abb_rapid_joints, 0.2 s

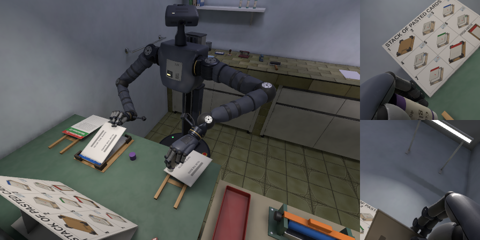R joints 37 38 -80 98 -96 -61 135, 563 -61 909, 91 40 -12, 10 5 99, 0, tips 15 40 124, 24 53 125, 6 51 125, -10 43 56, -22 42 51. L joints 79 81 -91 111 35 -27 57, 590 369 944, 43 -6 -90, -89 12 -44, 23, tips 15 -28 124, 24 -65 125, 6 -66 125, -10 -43 56, -22 -42 51. Torso joints 647. Base. Camera 922 656 1506, -63 -48 -61, -61 80 1
T_ROB_R: MoveAbsJ [37.1,38.1,-80.3,98.1,-96.0,-60.5,135.4], vmax, fine, tool0;
T_ROB_R: g_MoveTo 0.0;
T_ROB_R: Set_thumb [15.0,39.8,124.3];
T_ROB_R: Set_index [23.8,52.7,125.1];
T_ROB_R: Set_middle [6.4,50.8,124.9];
T_ROB_R: Set_ring [-10.1,43.3,55.7];
T_ROB_R: Set_little [-22.0,41.8,51.2];
T_ROB_L: MoveAbsJ [79.3,80.6,-91.5,110.8,34.5,-27.1,57.1], vmax, fine, tool0;
T_ROB_L: g_MoveTo 22.7;
T_ROB_L: Set_thumb [15.1,-28.2,124.2];
T_ROB_L: Set_index [23.9,-65.3,124.5];
T_ROB_L: Set_middle [6.4,-66.3,124.8];
T_ROB_L: Set_ring [-10.1,-43.4,55.6];
T_ROB_L: Set_little [-21.8,-41.5,51.0];
Set_torso [646.5];
Set_base [0.0,0.0,0.0];

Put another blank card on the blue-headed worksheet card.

T_ROB_R: MoveAbsJ [38.0,37.6,-82.1,96.4,-97.2,-62.7,136.7], vmax, fine, tool0;
T_ROB_R: g_MoveTo 0.5;
T_ROB_R: Set_thumb [13.7,56.2,118.1];
T_ROB_R: Set_index [21.9,44.8,121.6];
T_ROB_R: Set_middle [5.3,41.1,119.3];
T_ROB_R: Set_ring [-10.2,43.6,55.4];
T_ROB_R: Set_little [-21.4,41.3,51.7];
T_ROB_L: MoveAbsJ [79.4,80.6,-91.5,110.8,34.7,-27.2,57.0], vmax, fine, tool0;
T_ROB_L: g_MoveTo 7.9;
T_ROB_L: Set_thumb [16.0,-42.9,120.3];
T_ROB_L: Set_index [23.1,-59.1,123.0];
T_ROB_L: Set_middle [6.4,-60.3,122.8];
T_ROB_L: Set_ring [-10.4,-43.0,55.7];
T_ROB_L: Set_little [-21.4,-41.3,51.3];
